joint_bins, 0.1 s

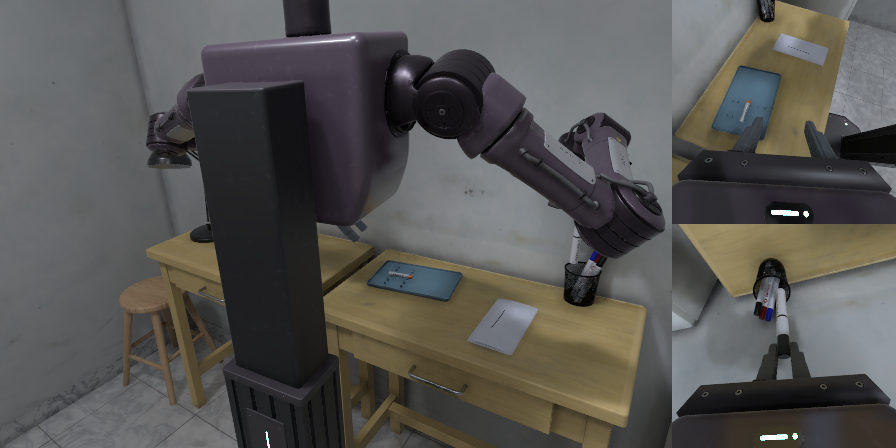R joints 17 48 -8 97 -63 -50 94, 581 -383 240, 56 -13 -82, 24 97 1, 17. L joints 35 69 -63 118 -43 1 -136, 386 119 192, 13 -65 -75, -98 -18 0, 60. Torso joints 827. Base. Camera -581 -426 656, 79 50 -37, 51 -86 -7

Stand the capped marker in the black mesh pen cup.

122 129 124 128 142 128 120 0 128 128 128 128 128 128 128 138 128 128 128 128
